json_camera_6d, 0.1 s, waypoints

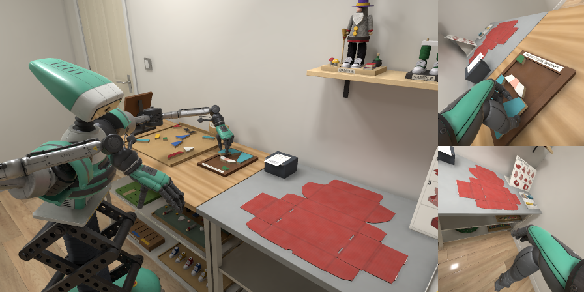R -167 168 894, 3 92 39, 100 -1 -6, 96, tips 15 -12 123, 21 106 124, 4 106 125, -13 107 122, -28 104 102. L 26 26 1688, 3 91 41, -53 -33 78, 21, tips 15 -22 124, 15 -72 125, 7 -45 63, -10 -43 56, -22 -42 51. Base. Camera 725, -3 -92 -39
{"right": {"position": [-0.167, 0.168, 0.894], "rotation": [0.047, -0.393, 0.918, 0.998, -0.013, -0.056], "gripper": 0.096, "thumb": [0.015, -0.012, 0.123], "index": [0.021, 0.106, 0.124], "middle": [0.004, 0.106, 0.125], "ring": [-0.013, 0.107, 0.122], "little": [-0.028, 0.104, 0.102]}, "left": {"position": [0.026, 0.026, 1.688], "rotation": [-0.846, 0.242, -0.476, -0.533, -0.330, 0.779], "gripper": 0.021, "thumb": [0.015, -0.022, 0.124], "index": [0.015, -0.072, 0.125], "middle": [0.007, -0.045, 0.063], "ring": [-0.010, -0.043, 0.056], "little": [-0.022, -0.042, 0.051]}, "base": [0.000, 0.000, 0.000]}

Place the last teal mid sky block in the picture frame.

{"right": {"position": [-0.168, 0.169, 0.894], "rotation": [0.047, -0.393, 0.918, 0.998, -0.013, -0.057], "gripper": 0.096, "thumb": [0.015, -0.012, 0.123], "index": [0.021, 0.106, 0.124], "middle": [0.004, 0.106, 0.125], "ring": [-0.013, 0.107, 0.122], "little": [-0.028, 0.104, 0.102]}, "left": {"position": [0.026, 0.028, 1.689], "rotation": [-0.845, 0.236, -0.480, -0.534, -0.326, 0.780], "gripper": 0.006, "thumb": [0.016, -0.033, 0.122], "index": [0.016, -0.062, 0.123], "middle": [0.007, -0.044, 0.063], "ring": [-0.011, -0.043, 0.056], "little": [-0.021, -0.042, 0.051]}, "base": [0.000, 0.000, -0.001]}
